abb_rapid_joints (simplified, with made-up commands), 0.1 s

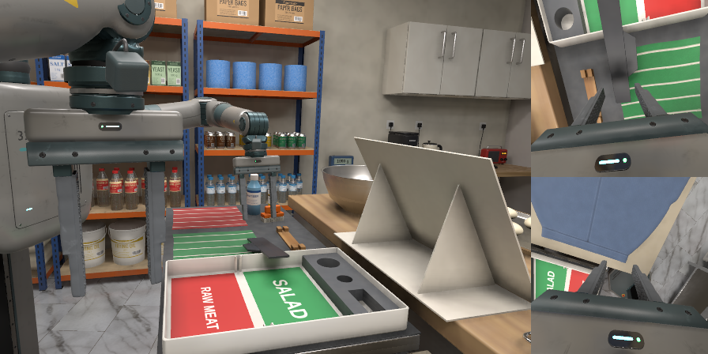R joints 100 58 -75 127 109 -105 -53, 449 -287 219, 0 0 -100, -82 -57 0, 60. L joints 118 75 -118 128 -85 73 -16, 468 363 95, 12 -17 -98, -92 -40 -4, 71. Torso joints 653. Base. Camera 654 -594 387, -17 97 -18, 98 18 3
T_ROB_R: MoveAbsJ [100.0,58.1,-75.1,127.4,108.8,-104.8,-52.6], v10, fine, tool0;
T_ROB_R: g_MoveTo 60.0;
T_ROB_L: MoveAbsJ [117.7,75.3,-118.4,128.3,-84.8,72.7,-15.8], v10, fine, tool0;
T_ROB_L: g_MoveTo 71.0;
Set_torso [653.5];
Set_base [0.0,0.0,0.0];

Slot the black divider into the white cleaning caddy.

T_ROB_L: MoveAbsJ [113.5,75.6,-120.0,128.2,-88.9,69.4,-15.9], v200, fine, tool0;
Set_base [-0.1,0.2,0.0];
